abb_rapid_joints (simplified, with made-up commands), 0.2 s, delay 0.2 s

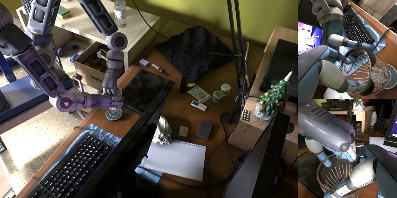R joints -42 31 -8 124 -57 -47 94, 523 277 152, -42 68 -60, 86 51 -3, 81, tips 13 -14 102, 19 89 104, 4 89 106, -10 86 102. L joints 84 21 47 129 39 42 -130, 522 285 157, 12 3 -99, -53 84 -4, 32, tips 13 -7 104, 12 -66 105, 5 -37 60, -8 -34 54. Torso joints 439. Camera 1141 -47 949, -49 42 -77, 64 77 2
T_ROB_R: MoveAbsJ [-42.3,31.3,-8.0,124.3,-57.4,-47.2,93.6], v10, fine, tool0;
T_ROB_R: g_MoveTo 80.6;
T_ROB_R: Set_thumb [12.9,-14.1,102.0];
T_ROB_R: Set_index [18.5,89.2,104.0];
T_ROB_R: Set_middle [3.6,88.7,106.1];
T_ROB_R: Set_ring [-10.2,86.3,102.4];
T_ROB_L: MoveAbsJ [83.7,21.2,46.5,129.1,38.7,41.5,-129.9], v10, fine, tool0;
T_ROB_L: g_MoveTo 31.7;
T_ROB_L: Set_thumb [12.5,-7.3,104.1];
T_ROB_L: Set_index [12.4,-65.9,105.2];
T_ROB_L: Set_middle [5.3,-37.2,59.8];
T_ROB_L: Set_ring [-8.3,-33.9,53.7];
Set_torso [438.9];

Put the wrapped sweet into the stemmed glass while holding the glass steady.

T_ROB_R: MoveAbsJ [-42.2,31.4,-8.1,124.3,-57.6,-47.2,93.8], v10, fine, tool0;
T_ROB_R: g_MoveTo 75.5;
T_ROB_R: Set_thumb [9.8,-2.1,104.9];
T_ROB_R: Set_index [17.4,83.0,106.0];
T_ROB_R: Set_middle [3.2,86.0,106.5];
T_ROB_R: Set_ring [-10.1,83.8,102.9];
T_ROB_L: MoveAbsJ [86.1,16.9,45.3,121.7,36.0,53.0,-125.6], v200, fine, tool0;
T_ROB_L: g_MoveTo 25.6;
T_ROB_L: Set_thumb [12.9,-12.9,104.1];
T_ROB_L: Set_index [12.3,-65.6,105.3];
T_ROB_L: Set_middle [5.3,-36.6,62.3];
T_ROB_L: Set_ring [-8.3,-34.1,55.1];
